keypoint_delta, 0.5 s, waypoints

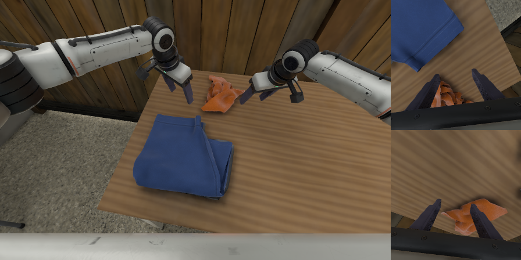R 223 463 480, -11 92 39, -97 -1 -25, 75. L -54 442 484, 14 96 26, -75 -7 66, 82. Base. Head 0 55. Camera 1314, 0 81 58, 100 0 0

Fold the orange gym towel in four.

R502503524486494510504490522 L522499507531495509470508486 B500500500
